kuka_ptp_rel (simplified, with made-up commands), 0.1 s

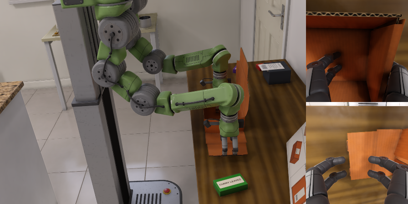R joints 14 -23 58 68 140 133 31, 437 -245 29, 0 16 -99, 3 99 16, 49, tips 18 -32 132, 18 33 132, -18 32 131, -18 -33 131. L joints -16 -15 47 72 131 131 56, 446 95 18, 0 1 -100, 4 100 1, 80, tips 18 49 147, 18 -47 146, -18 -47 146, -18 49 147. Torso joints 728. Base. Camera 294 -1319 849, -10 87 -49, 99 6 -11

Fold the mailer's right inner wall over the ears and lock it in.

R: PTP_REL {A1 -0.02, A2 0.13, A3 -0.04, A4 -0.12, A5 -0.01, A6 0.01, A7 0.01}
R: GRIP(49.1)
L: PTP_REL {A1 0.03, A2 0.47, A3 -0.90, A4 -0.22, A5 0.67, A6 -1.03, A7 0.64}
L: GRIP(80.4)
